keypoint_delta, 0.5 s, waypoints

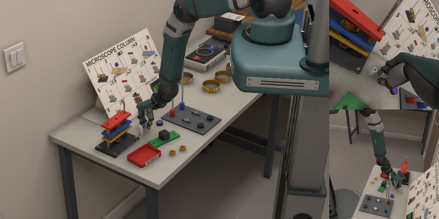R -72 1185 1793, 0 100 0, -65 0 76, 5, tips 15 35 124, 24 55 125, 6 55 126. Base. Camera 1220, 0 53 85, 100 0 0

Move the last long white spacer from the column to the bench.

R500485500513499485487499516t500488500i501514500m500515499 B500500500
